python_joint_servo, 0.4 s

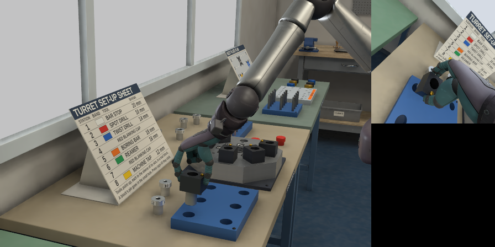R joints -27 52 33 90 93 -44 -77, 497 406 131, 0 0 -100, 99 13 0, 50, tips 16 13 125, 23 77 125, 6 77 126, -10 40 60, -21 40 54. Torso joints 741. Base. Camera -32 1379 590, 48 -84 -27, -87 -50 2
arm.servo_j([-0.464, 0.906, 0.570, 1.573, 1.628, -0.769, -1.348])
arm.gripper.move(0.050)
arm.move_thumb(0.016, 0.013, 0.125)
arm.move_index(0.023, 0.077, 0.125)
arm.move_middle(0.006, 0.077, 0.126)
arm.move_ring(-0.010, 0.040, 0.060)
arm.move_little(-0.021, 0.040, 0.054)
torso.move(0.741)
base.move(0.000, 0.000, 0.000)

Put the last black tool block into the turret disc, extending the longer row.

arm.servo_j([-0.381, 0.712, 0.547, 1.712, 1.844, -0.947, -1.161])
arm.gripper.move(0.035)
arm.move_thumb(0.018, 0.049, 0.115)
arm.move_index(0.022, 0.058, 0.121)
arm.move_middle(0.005, 0.058, 0.120)
arm.move_ring(-0.010, 0.041, 0.057)
arm.move_little(-0.021, 0.040, 0.052)
